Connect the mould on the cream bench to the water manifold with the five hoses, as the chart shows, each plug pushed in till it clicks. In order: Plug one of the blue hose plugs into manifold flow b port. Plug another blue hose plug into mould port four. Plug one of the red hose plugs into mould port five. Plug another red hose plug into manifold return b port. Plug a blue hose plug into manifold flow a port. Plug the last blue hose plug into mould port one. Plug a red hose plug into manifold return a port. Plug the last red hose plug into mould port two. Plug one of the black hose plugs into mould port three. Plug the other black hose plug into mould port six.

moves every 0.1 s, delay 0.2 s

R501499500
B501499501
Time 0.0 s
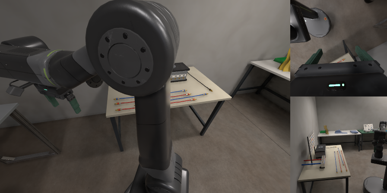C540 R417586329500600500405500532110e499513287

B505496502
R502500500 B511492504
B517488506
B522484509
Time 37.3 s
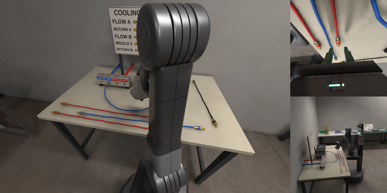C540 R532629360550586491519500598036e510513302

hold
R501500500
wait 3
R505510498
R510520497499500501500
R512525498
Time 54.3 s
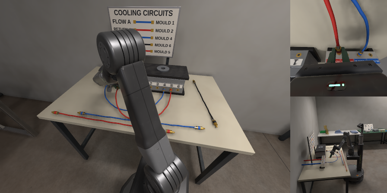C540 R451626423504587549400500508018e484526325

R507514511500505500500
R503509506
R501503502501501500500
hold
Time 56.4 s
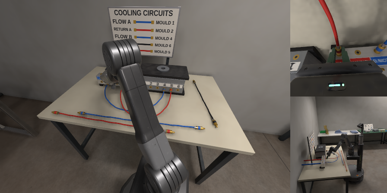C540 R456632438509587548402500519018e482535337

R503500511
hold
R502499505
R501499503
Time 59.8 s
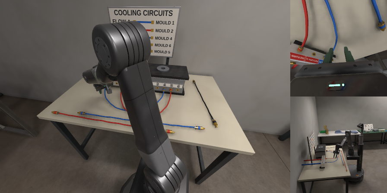C540 R425620400467587536427500432036e487520312

R478504474499481501500
R478505474499482501500
R478506474500482500500
R479507474500481500500
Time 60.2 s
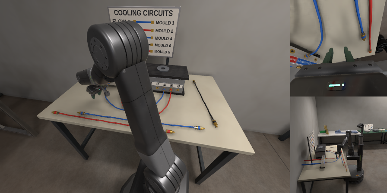C540 R415621389457587525449500414036e485520310

R480509476500482500500
R480510477500484500500
R481510477500487500500
R484509480499491501500
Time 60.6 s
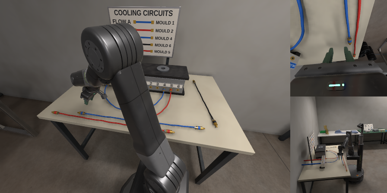C540 R405625378453587514473501404036e481522310

R489507485499495501500
R494504492
hold
hold
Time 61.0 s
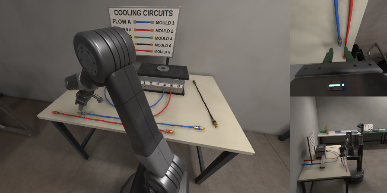C540 R399629371451587508484500401036e478523310

hold
R498506500500500500495
R495513501
R494516501
R494515501
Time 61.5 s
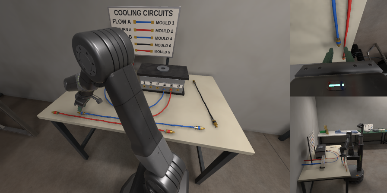C540 R398631371451587508484500401035e476524312

R495515501
R496516501
R497514501
R498511500501500500500
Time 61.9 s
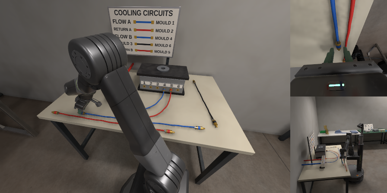C540 R395638372451587507484500401031e472527314

R500506500
hold
hold
hold
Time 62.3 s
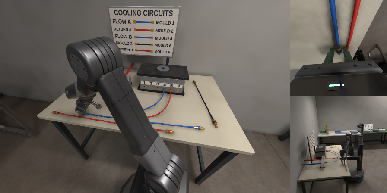C540 R394642372451587508484500401031e470529315

R500499499500500500469
hold
hold
hold
hold
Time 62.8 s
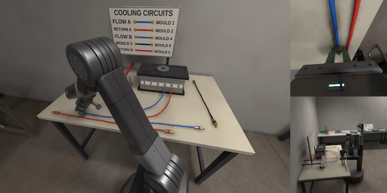C540 R394642372451587508484500401018e470529315

hold
R501493501
R501483503500502500500
R501475507500506501500
R502472512500512501500
R503474517500516500500
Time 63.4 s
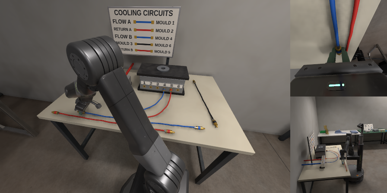C540 R394638373451587509482500402017e472527313

R502476519500518500500
R502481521500518500500
R502486524500518500500
R503490526501519500500
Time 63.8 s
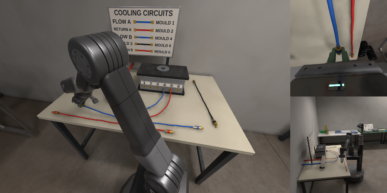C540 R395627380454587520460500409017e475525312

R503493527501519500500
R503495527500518500500
R504498528500518500500
R504499528501519500500
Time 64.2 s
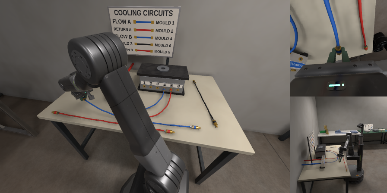C540 R396624391462587532436500423017e472527314

R504499528501519501500
R504499527500518501500
R504499527500518500500
R504499527500518500500
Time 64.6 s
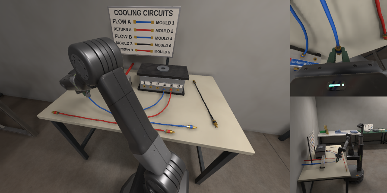C540 R397623404471586541418500443017e468531319

R505499527501518500500
R505499527501518500500
R504499527500519500500
R504500527500519500500
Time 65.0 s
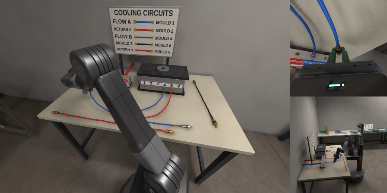C540 R399623415484587547406500467017e464537325

R505502526500518500500
R505504525500518500500
R505506523500518500500
R505510521501516500500
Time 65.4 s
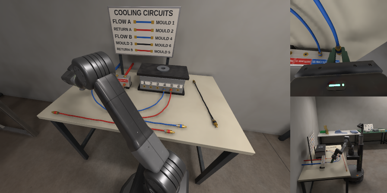C540 R401624427497587550400500494017e458546332

R505513519501513500500
R504514515500509500500
R503512510500505500500
R502507505
